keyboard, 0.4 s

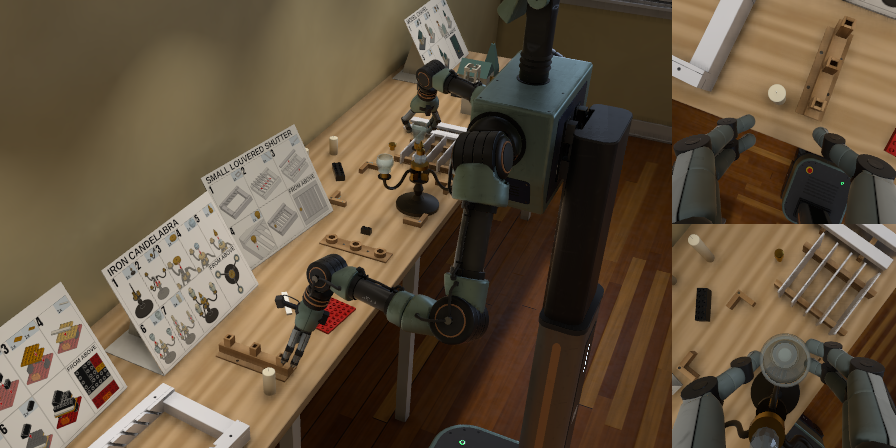R 271 1208 2461, -7 93 35, 97 -1 22, 45, tips 0 -32 145, 12 31 147, -12 30 147. L -94 1296 1491, -34 94 2, 16 4 99, 63, tips 0 41 145, 12 -39 147, -12 -39 146. Base. Camera 1424, 0 54 84, 100 0 0

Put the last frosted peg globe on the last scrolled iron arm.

R> f13 x15
